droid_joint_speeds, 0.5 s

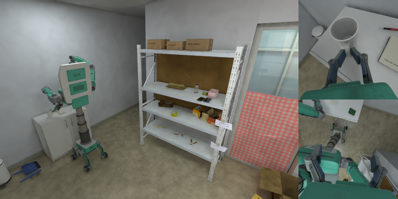R joints 168 24 56 76 -27 -115 44, 335 -223 797, 0 0 -100, 0 -100 0, 116. L joints 103 -4 28 101 -120 -69 159, 530 194 126, 58 47 -67, 63 -78 0, 15. Torso joints 465. Base. Camera -2137 990 1269, 55 -74 -39, -81 -59 -1

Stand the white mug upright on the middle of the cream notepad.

[0.00, -0.01, 0.00, -0.01, 0.00, -0.01, 0.00, 0.00, -0.19, -0.25, 0.21, -0.54, 0.21, -0.15, -0.35, 1.00, -0.002, 0.000, 0.000, 0.000]
